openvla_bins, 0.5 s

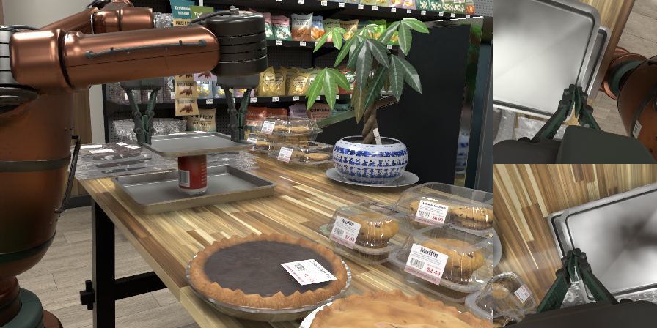R -22 -76 1172, -1 98 21, -87 9 -49, 2. L -249 -64 1113, 0 98 22, -87 10 -49, 2. Camera 319, 1 -98 -21

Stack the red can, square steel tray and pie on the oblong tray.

128 129 128 128 128 128 56 127 130 128 128 128 128 56
